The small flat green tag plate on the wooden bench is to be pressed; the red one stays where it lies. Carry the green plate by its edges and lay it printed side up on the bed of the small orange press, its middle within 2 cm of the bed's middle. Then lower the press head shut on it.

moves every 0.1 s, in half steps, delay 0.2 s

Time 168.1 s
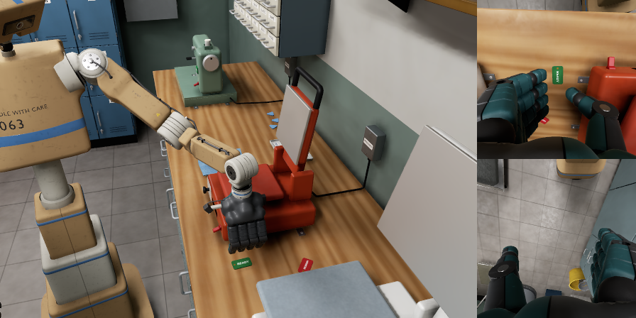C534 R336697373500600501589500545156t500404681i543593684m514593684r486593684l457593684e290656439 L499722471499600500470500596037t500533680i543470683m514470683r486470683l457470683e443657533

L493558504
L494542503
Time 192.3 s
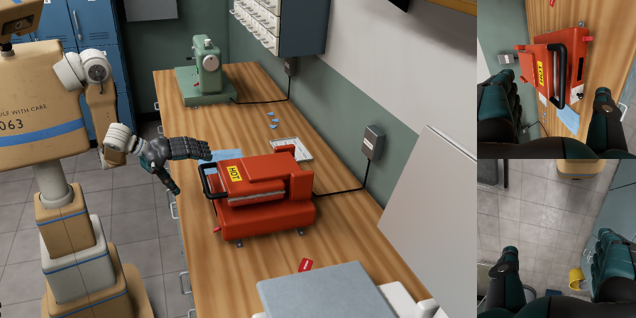C534 R336697373500600501589500545156t500404681i543593684m514593684r486593684l457593684e291656439 L452693525576561521441579484156t500597680i543407683m514407683r486407683l457407683e370704567

L499498501
L501498499
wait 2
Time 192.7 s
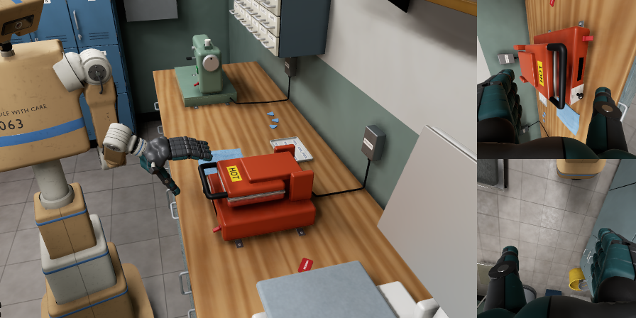C534 R336697373500600501589500545156t500404681i543593684m514593684r486593684l457593684e291656439 L452693525576561521441579484156t500597680i543407683m514407683r486407683l457407683e370704567

hold
hold
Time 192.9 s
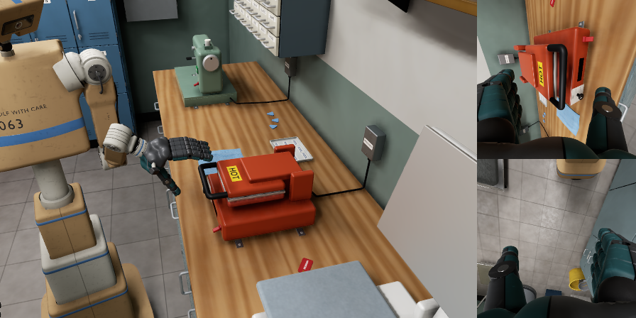C534 R336697373500600501589500545156t500404681i543593684m514593684r486593684l457593684e291656439 L452693524576561521441579484156t500597680i543407683m514407683r486407683l457407683e371704567

hold
hold
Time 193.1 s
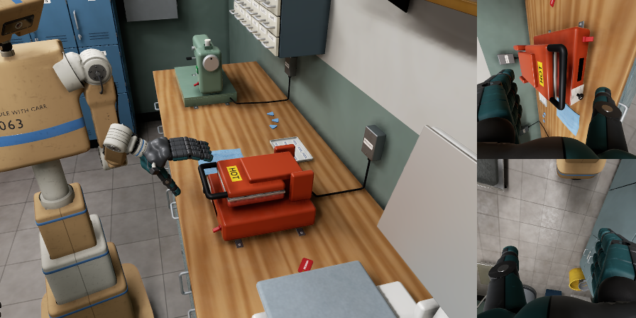C534 R336697373500600501589500545156t500404681i543593684m514593684r486593684l457593684e291656439 L452693524576561521441579484156t500597680i543407683m514407683r486407683l457407683e371704567

hold
hold
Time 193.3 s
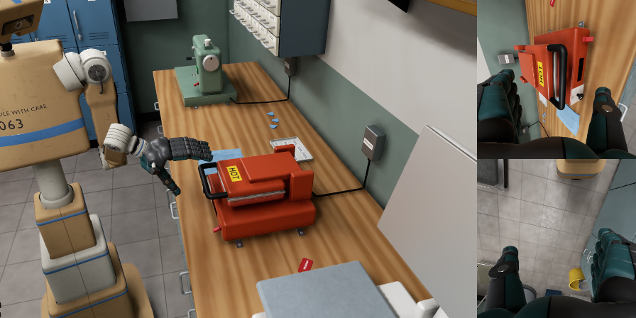C534 R336697373500600501589500545156t500404681i543593684m514593684r486593684l457593684e291656439 L452693524576561521441579484156t500597680i543407683m514407683r486407683l457407683e371704567

hold
hold
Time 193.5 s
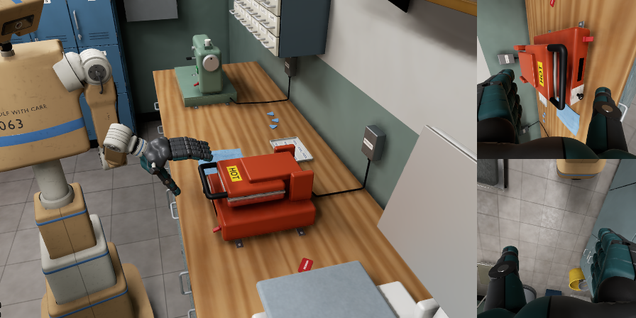C534 R336697373500600501589500545156t500404681i543593684m514593684r486593684l457593684e291656439 L452693524576561521441579484156t500597680i543407683m514407683r486407683l457407683e371704567

hold
hold
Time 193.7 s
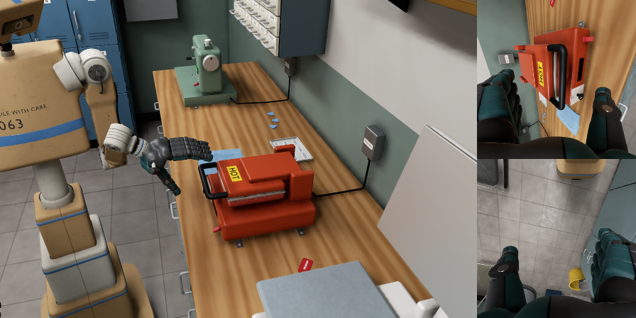C534 R336697373500600501589500545156t500404681i543593684m514593684r486593684l457593684e291656439 L452693524576561521441579484156t500597681i543407683m514407683r486407683l457407683e371704567

done
